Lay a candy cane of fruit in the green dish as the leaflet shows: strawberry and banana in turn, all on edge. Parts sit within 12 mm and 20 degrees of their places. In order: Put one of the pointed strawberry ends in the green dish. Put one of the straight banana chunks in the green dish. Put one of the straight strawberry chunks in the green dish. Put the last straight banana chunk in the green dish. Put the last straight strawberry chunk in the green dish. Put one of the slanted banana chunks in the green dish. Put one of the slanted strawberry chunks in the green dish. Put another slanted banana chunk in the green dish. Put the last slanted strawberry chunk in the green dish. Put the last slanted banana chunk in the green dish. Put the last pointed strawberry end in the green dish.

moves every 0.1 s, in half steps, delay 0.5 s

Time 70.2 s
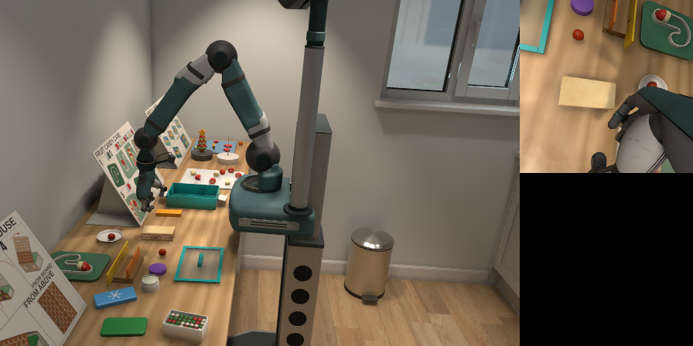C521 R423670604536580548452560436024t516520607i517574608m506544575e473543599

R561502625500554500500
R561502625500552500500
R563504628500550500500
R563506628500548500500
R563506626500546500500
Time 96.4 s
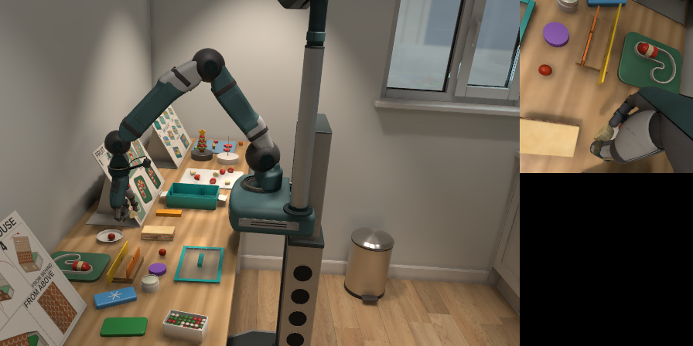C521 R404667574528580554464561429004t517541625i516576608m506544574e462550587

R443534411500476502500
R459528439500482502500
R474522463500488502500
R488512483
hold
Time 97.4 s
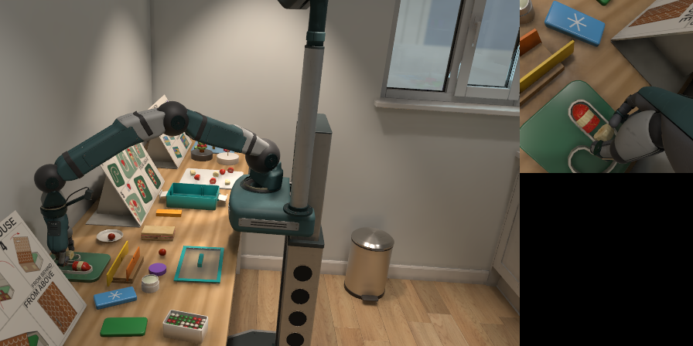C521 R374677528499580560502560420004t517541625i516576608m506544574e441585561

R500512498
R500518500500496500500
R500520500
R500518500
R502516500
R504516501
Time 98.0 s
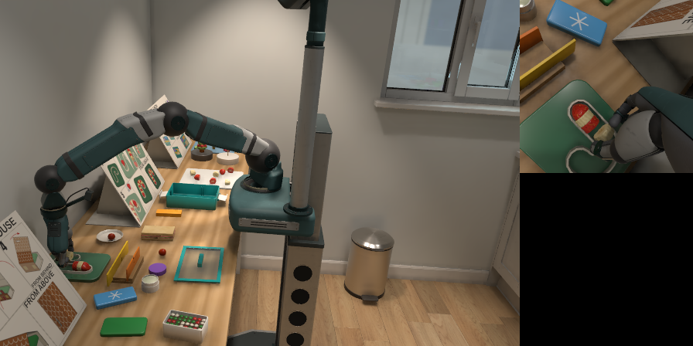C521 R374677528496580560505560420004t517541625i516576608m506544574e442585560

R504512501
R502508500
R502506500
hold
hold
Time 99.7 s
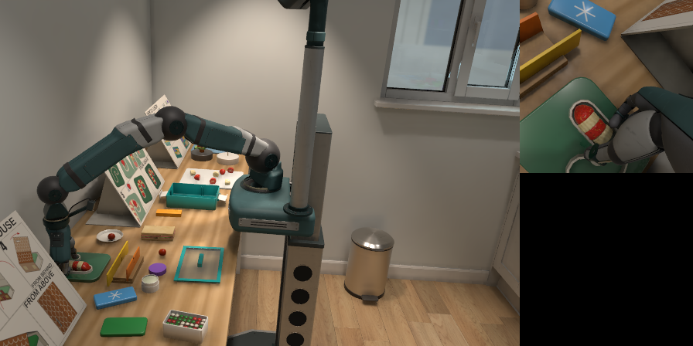C521 R375685527495580560507560421014t520531627i516576608m506544574e441588559

Rt499497499
Rt499496499
Rt499495500
Rt499489499i500497500
R501496494t499490493
R500494490500498500500t499493483i500498500
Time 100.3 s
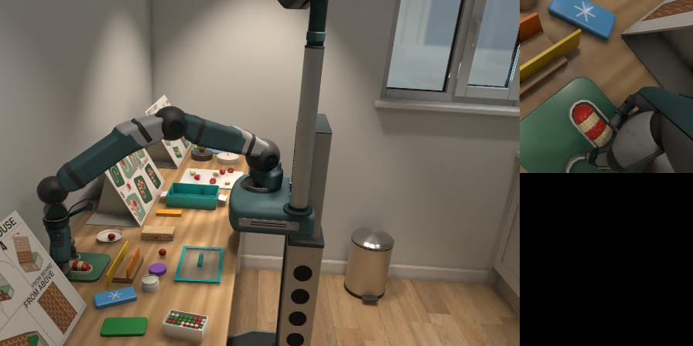C521 R375685527495580560507560421016t518529625i516576608m506544574e441588559

R499490494t499497484
R500486498t499501489
R500478500t500502496
R501470502
R507468514500502500500
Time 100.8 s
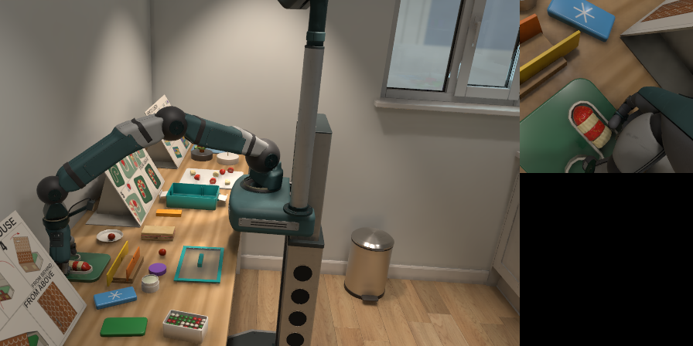C521 R375684527495580560507560421025t517519621i516574608m506544574e441588559

R514470530500504500500
R526474557500506500500
R538478583500510500500
R550484604500514500500
R556488620500516500500
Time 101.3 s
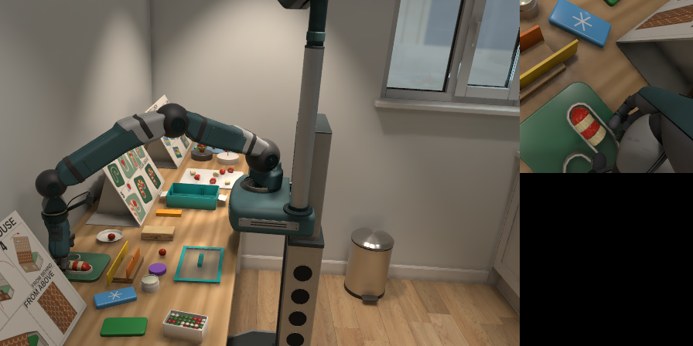C521 R375679526495580560507560421024t516520607i516574608m506544574e442585559

R558490622500518498500
R558490622500520498500
R558492622500522498500
R557492624500524498500
R555492624500528500500
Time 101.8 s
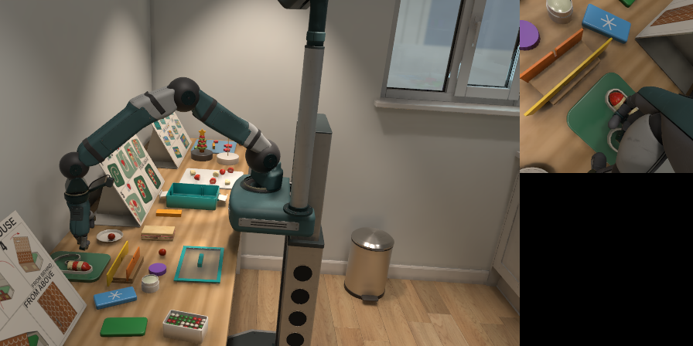C521 R385673547500580560500560420024t516520607i516574608m506544574e448568569

R555494624500530500500
R557494624500532498500
R557496624500534498500
R555496624500536500500
R555496624500538500500
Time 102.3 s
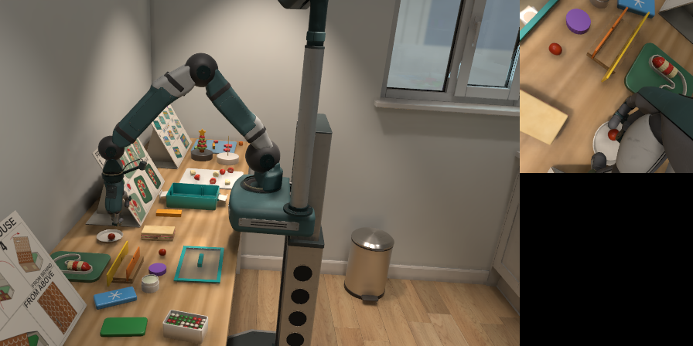C521 R401671581512580559484560422024t516520607i516574608m506544574e458553587

R555498624500540498500
R555500624500540498500
R555500626500542500500
R556500628500542500500
R557500626500542500500
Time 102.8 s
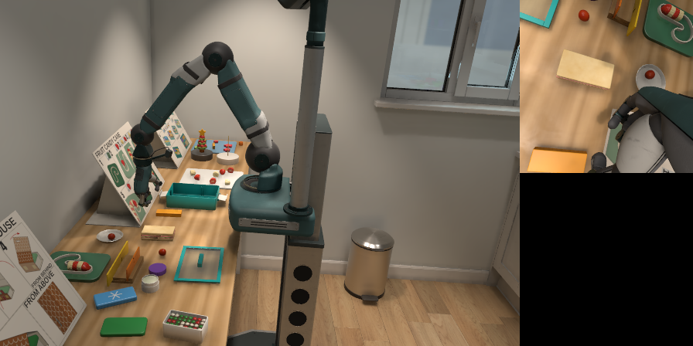C521 R417669614530580552460560431024t516520607i516574608m506544574e469545602

R555502626500542500500
R555502626500540500500
R556502628500538500500
R556504628500536500500
R556506628500536500500
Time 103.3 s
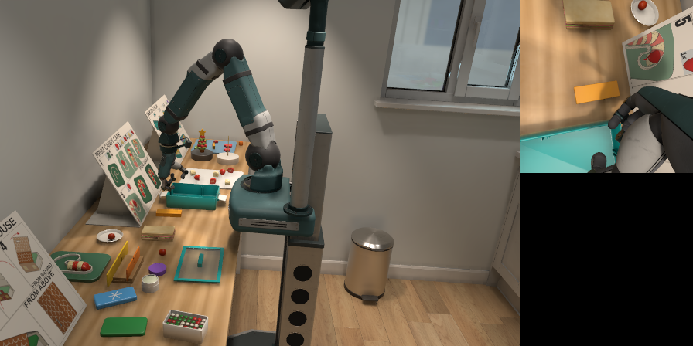C521 R433669648548580537437560451024t516520607i516574608m506544574e475544616

R556506628502534500500
R556506628502530500500
R556508628502526500500
R558510629500526500500
R558514629500524500500
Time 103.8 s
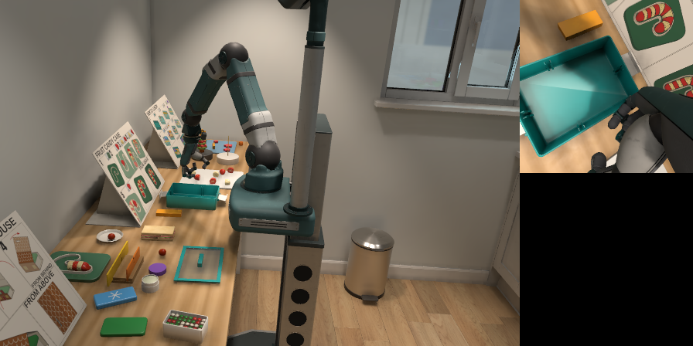C521 R449670680558580517424560476024t516520607i516574608m506544574e479547632

R557518626502520500500
R551520615502516500500
R543522598502514500500
R531520571502510500500
R519514543502506500500
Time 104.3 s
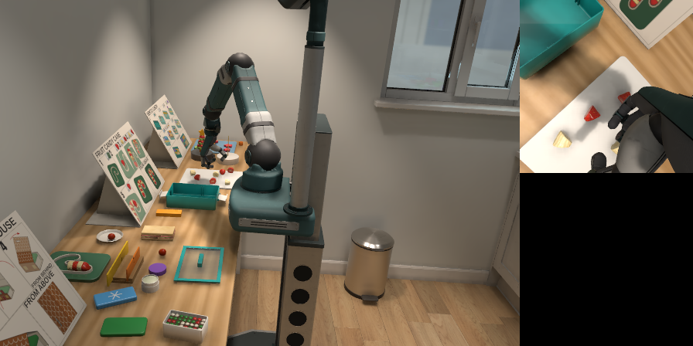C521 R465672714561580500420560498024t516520607i516574608m506544574e484558651

R508506520
hold
R500500502
R500500500
Rt503497506
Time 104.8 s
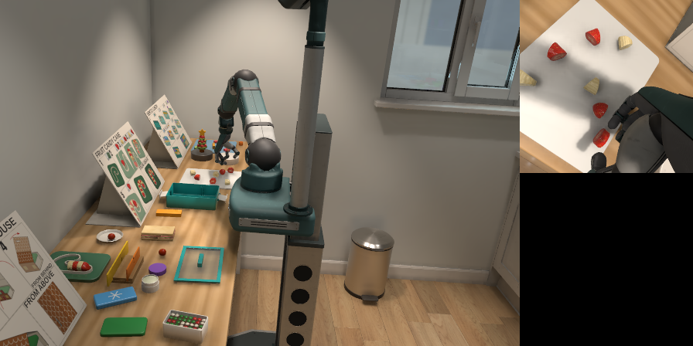C521 R477678738560580492421560509024t516520607i516574608m506544574e489574668

Rt504495508
Rt503495508
Rt500495506
Rt498496505
Rt498495505
Rt498495504
Rt499495503
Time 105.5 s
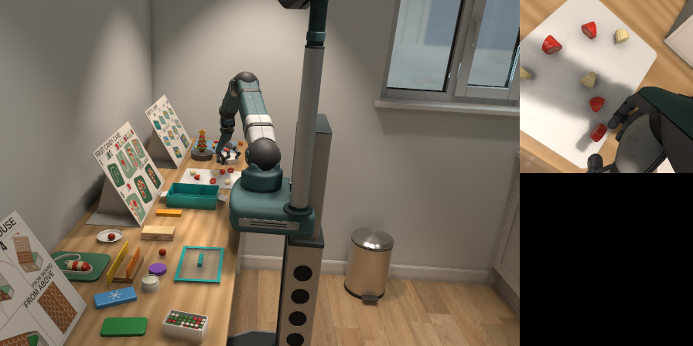C521 R477678740560580493421560510027t519517612i516574608m506544574e489576669

Rt499495503
Rt499495502
Rt499495502
Rt499495501
Rt499495501
R500502500t501498500
R500506502t501498500
R500512502t501497500
R500520502t501496500
R500526500
R500528500t501498500
R500524500t501499500
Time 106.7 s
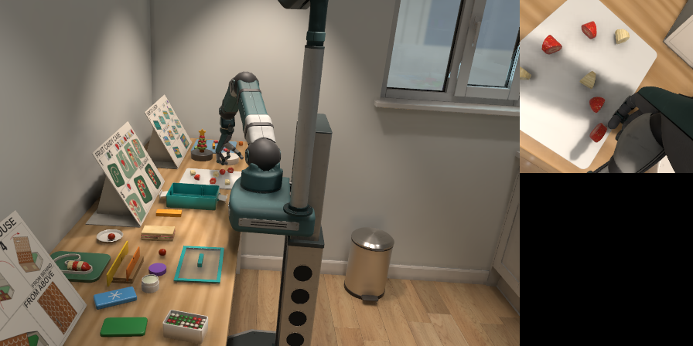C521 R477678740560580493421560510046t516498624i516574608m506544574e489576669

R500518500
R500512498
hold
hold
R500500500
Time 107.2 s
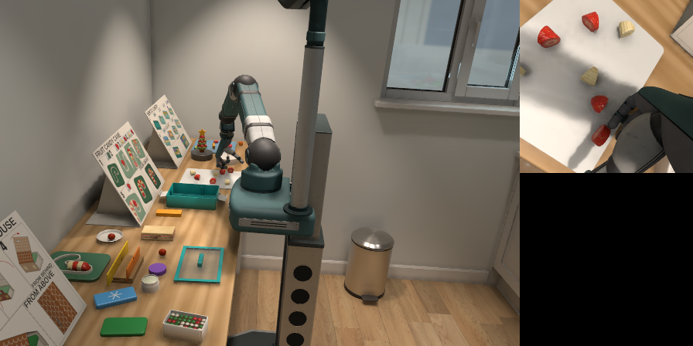C521 R477684740560580493421560510050t518494624i516574608m506544574e489579671

hold
Rt499499499
Rt497505501
Rt496511502
Rt495510502
Rt497511502
Rt500511501
Rt501512501
Rt501512501
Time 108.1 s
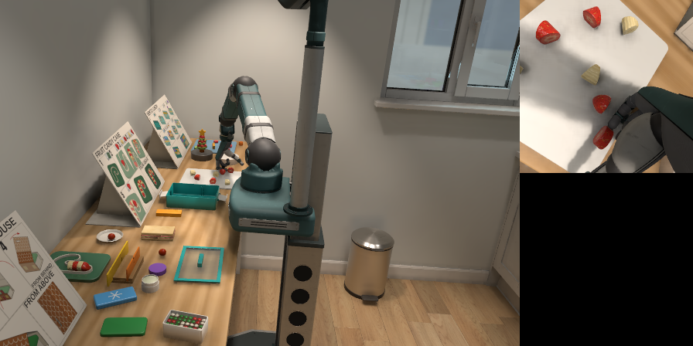C521 R477687740560580493421560510048t516496625i516574608m506544574e489581672

Rt500510501
Rt501510500
Rt501512499
Rt500513499
Rt500512498
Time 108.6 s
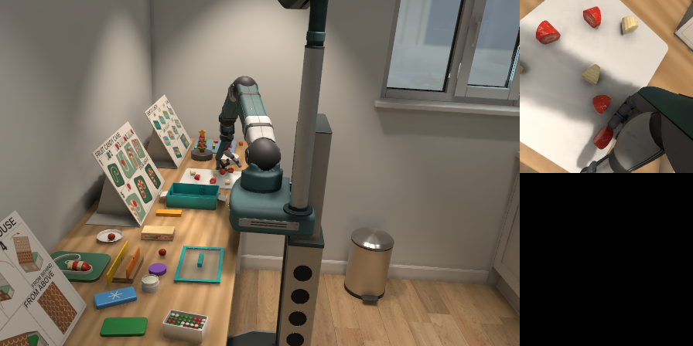C521 R477687740560580493421560510032t514512627i516574608m506544574e489581672

Rt501512498
Rt502510498
Rt502510497
Rt502512497
hold
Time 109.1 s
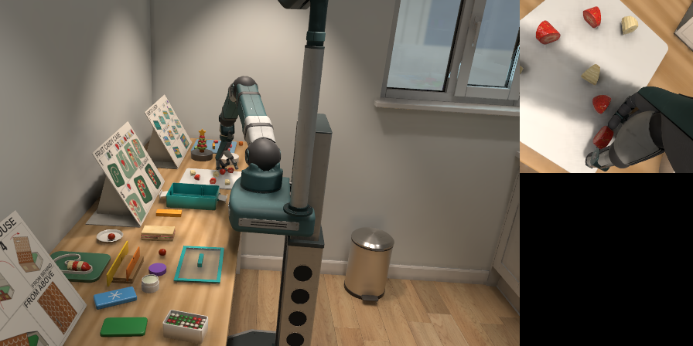C521 R477687740560580493421560510015t514529627i516574608m506544574e489581672

Rt501509497
Ri500497499
R500498500t502507498
R500490500
R500480500
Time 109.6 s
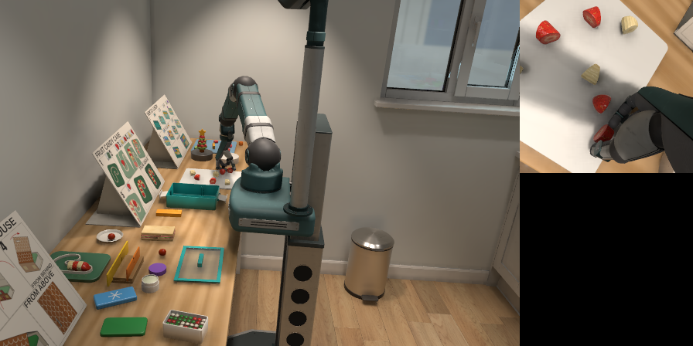C521 R477686740560580493421560510005t516540625i516575608m506544574e489580672

R500466500
R497458493
R494458480500498500500
R485464458500494500500
R475470431500492500500
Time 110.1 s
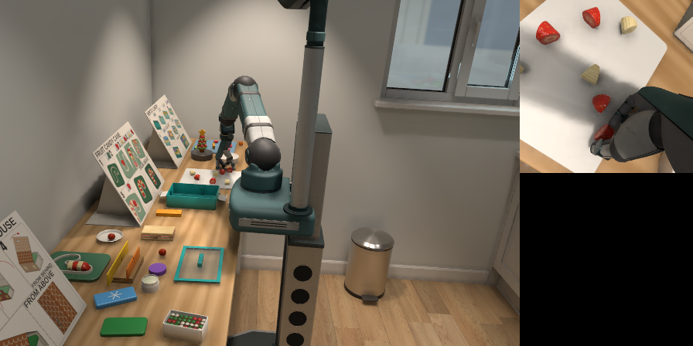C521 R477686740560580493421560510004t517541625i516576608m506544574e489580672

R465478404498488500500
R457484383498484500500
R453488374500482500500
R452490372500480500500
R450492371498476500500
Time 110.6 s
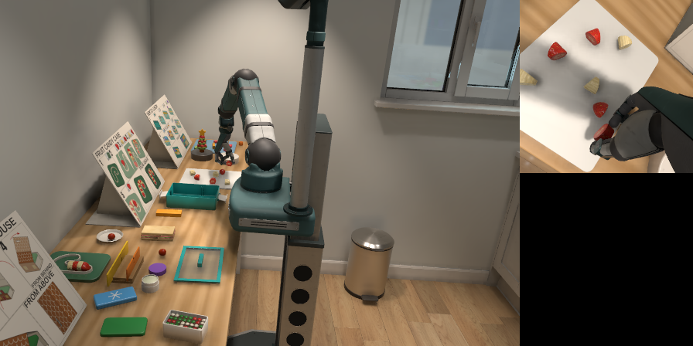C521 R476676736560580494420560508004t517541625i516576608m506544574e489572666

R450494373498474500500
R448494373498472500500
R448494373498468500500
R445494374498466500500
R445496376500464500500
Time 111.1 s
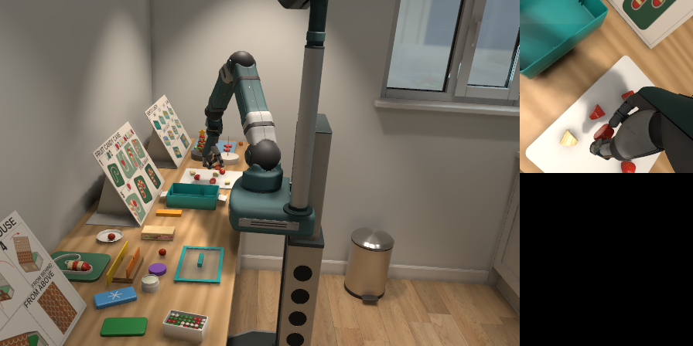C521 R464671705560580504420560496004t517541625i516576608m506544574e485554647

R443496376500460500500
R443496376500458500500
R441498375500456500500
R440500377499456498500
R438500377499456498500
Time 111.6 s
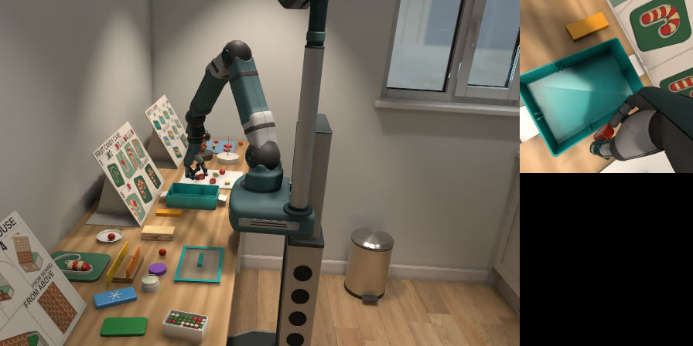C521 R450670671557580520425560473004t517541625i516576608m506544574e482545628

R436502378500456500500
R436502376500456502500
R436502378500460500500
R434502378500462500500
R432504377500464500500
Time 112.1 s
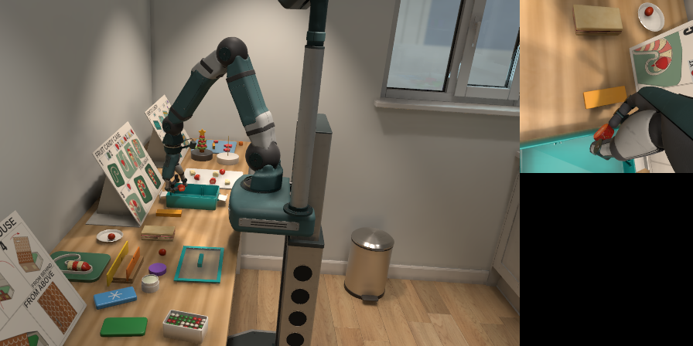C521 R434669638544580541442560446004t517541625i516576608m506544574e478542612

R430506379500466502500
R430506379500470502500
R430506379500474502500
R430508379500476500500
R428508378500478500500
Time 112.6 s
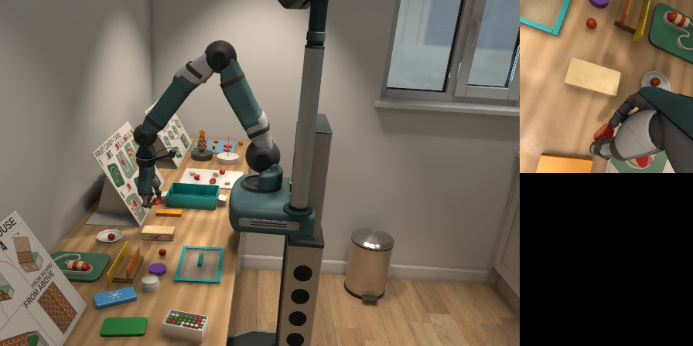C521 R417669605526580555467560427004t517541625i516576608m506544574e470545599

R425510380500480502500
R425512382500482502500
R425514382500484502500
R428516387500486502500
R435518399500488502500
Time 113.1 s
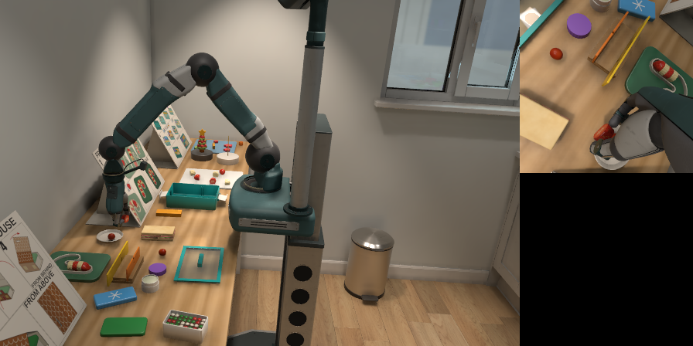C521 R399670573510580560488560421004t517541625i516576608m506544574e458554584

R447518420500490502500
R463516446
R478510472500498502500
R492504490
R499500498
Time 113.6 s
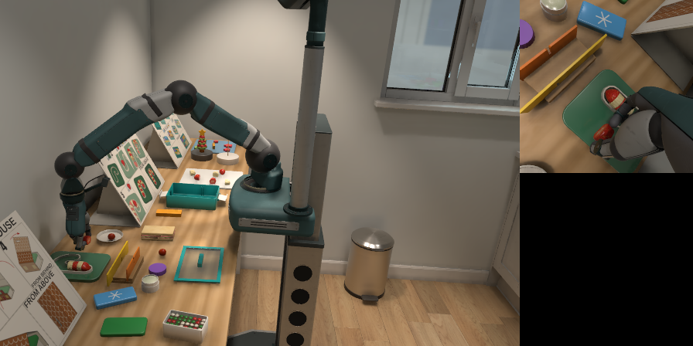C521 R379673541500580560501560420004t517541625i516576608m506544574e445573568

hold
hold
R498504500500492500500
R496508499500486500500
R498512500500490500500
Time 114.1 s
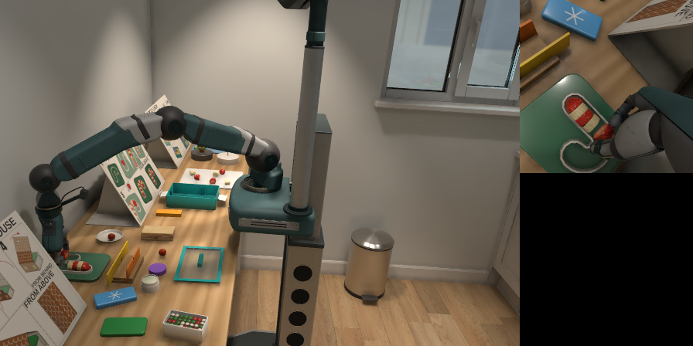C521 R370677528497580560504560420004t517541625i516576608m506544574e440588561

R500516500500496500500
R500518500500498500500
R500518500
R502518500
R504516501
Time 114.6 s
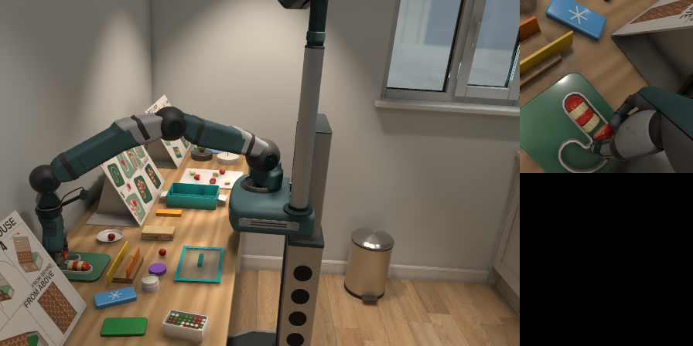C521 R370677528494580560509560421004t517541625i516576608m506544574e440588560

R504512499
R502510499
R502506500
hold
hold
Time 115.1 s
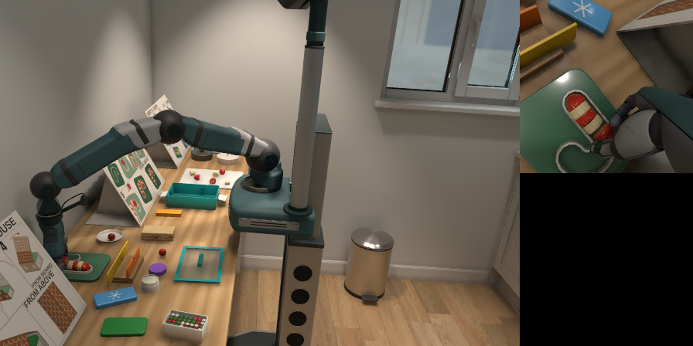C521 R370682528492580560510560421004t517541625i516576608m506544574e439590560

hold
Rt500490502i500499500
Rt504490502i500499500
Ri500501500
R500502500t503498500i500501500
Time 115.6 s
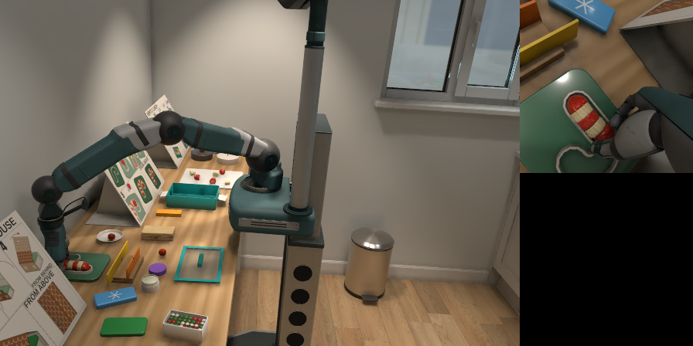C521 R371684527492580560510560421004t517541625i516576608m506544574e439591559

Rt499499499
Rt498499499
hold
Rt498499499
Rt499499499
Rt499498499
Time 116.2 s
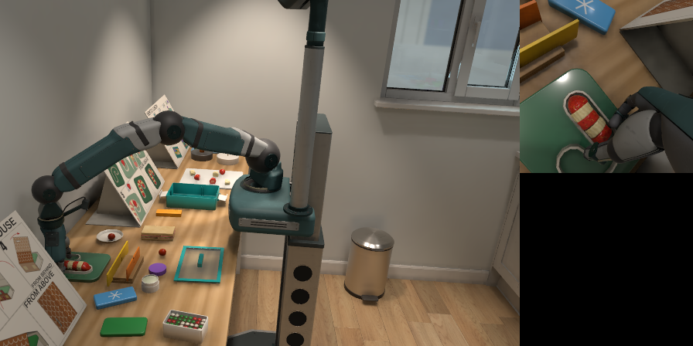C521 R371685527492580560510560421013t521532627i516576608m506544574e439591559

hold
Rt499496499
R500498500t499488499i500498500
R501496496500498500500t499488493
R502492492t498490484
R501488494t498495484
R500482498t499500489
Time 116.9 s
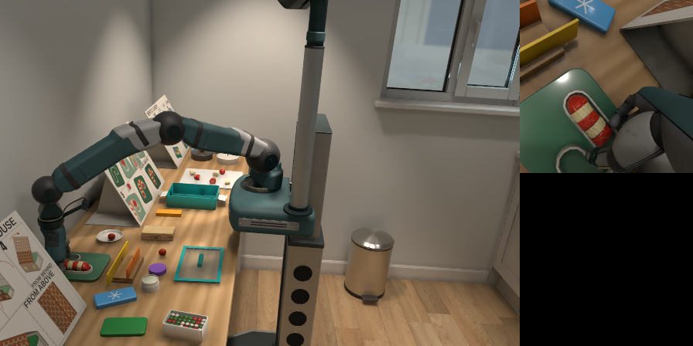C521 R371685527492580560510560421015t518530625i516576608m506544574e439591559

R500470500
R501462502
R507460512500498500500
R516460528500494500500
R530466554500490500500
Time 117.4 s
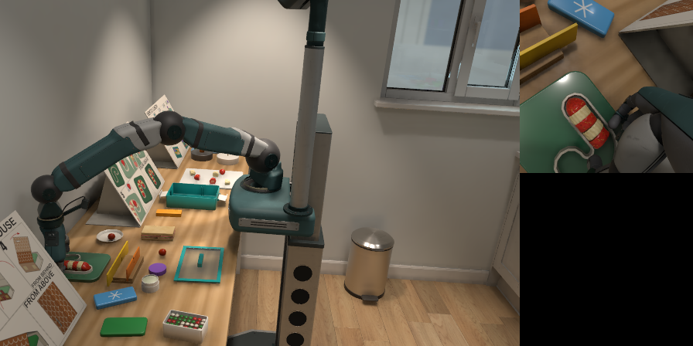C521 R371683526492580560511560421026t516518611i516574608m506544574e439591559

R545474578500486500500
R559480600500484498500
R566486612500484498500
R567488616500484498500
R567490616500484498500
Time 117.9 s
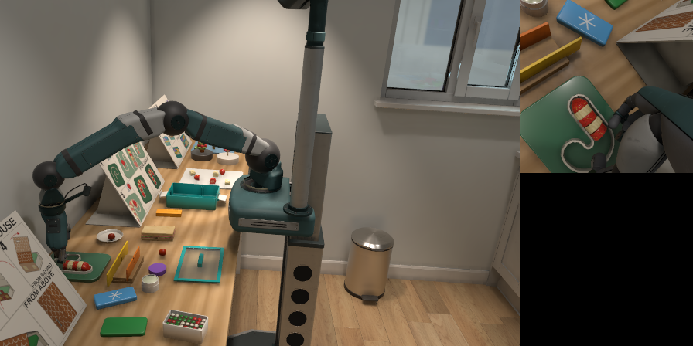C521 R373673531490580559513560421024t516520607i516574608m506544574e444578564

R569492617500486498500
R569492617500488500500
R567494616500492500500
R567494616500494498500
R567496616500496498500
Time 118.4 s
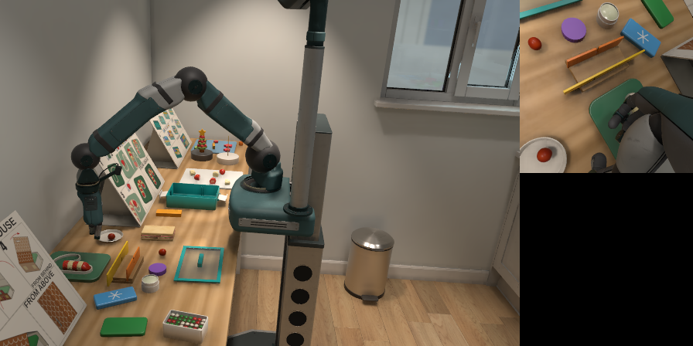C521 R387669556482580557524560424024t516520607i516574608m506544574e454560576

R567496616
R567498616500502498500
R567498618500504498500
R567500618500508498500
R565500618500510500500
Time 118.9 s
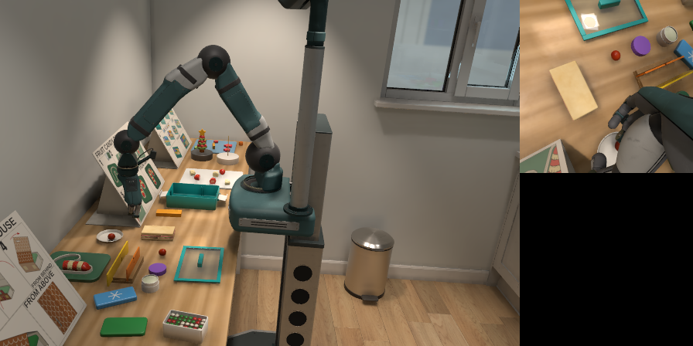C521 R406667587475580555531560427024t516520607i516574608m506544574e468546591

R565502616500512500500
R565502616500514500500
R564502620500516500500
R566504620500516500500
R567506618500516500500
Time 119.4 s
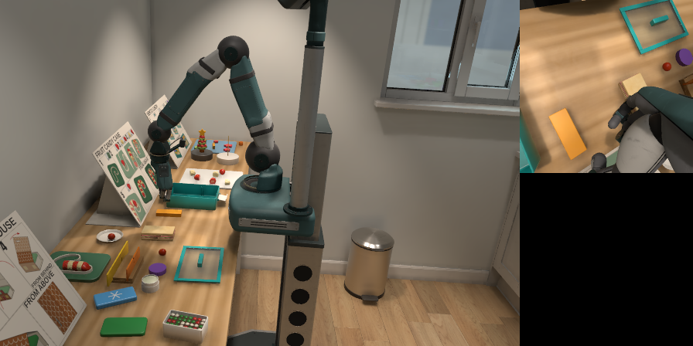C521 R424666619477580556531560426024t516520607i516574608m506544574e481540603

R567506618500516500500
R566508620500514500500
R566510620500512500500
R566516620500510500500
R564524620
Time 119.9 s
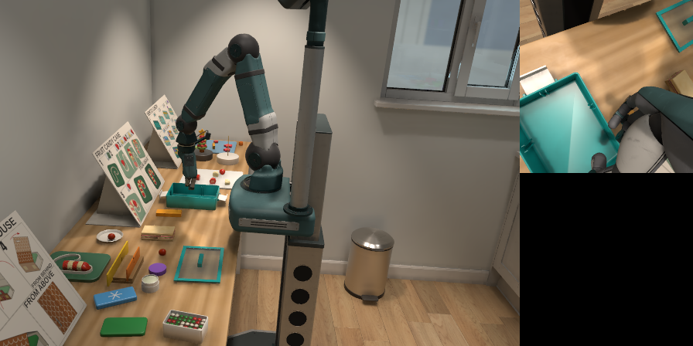C521 R443667651484580558521560423024t516520607i516574608m506544574e488539612

R559532608
R552534592502502500500
R536528566
R521522542
R509512523
